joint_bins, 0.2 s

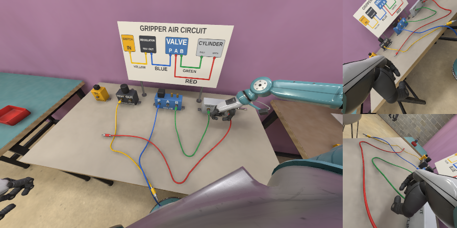R joints 97 92 -113 107 119 -48 -61, 361 -396 949, -3 2 -100, 51 86 0, 10, tips 17 29 106, 18 65 108, 7 44 74. L joints 93 104 -105 127 96 -42 -27, 329 371 979, 0 0 -100, -73 68 0, 9, tips 18 -30 106, 18 -65 107, 7 -43 74. Torso joints 354. Base. Head -23 49. Camera 124 -30 1407, 61 -26 -75, -39 -92 0

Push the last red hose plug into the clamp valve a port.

128 128 128 128 128 128 128 27 128 128 128 128 128 128 128 128 128 128 128 128 128 128 128 128 26 128 128 128 128 128 128 128 128 128 128 131 133 129 128 128
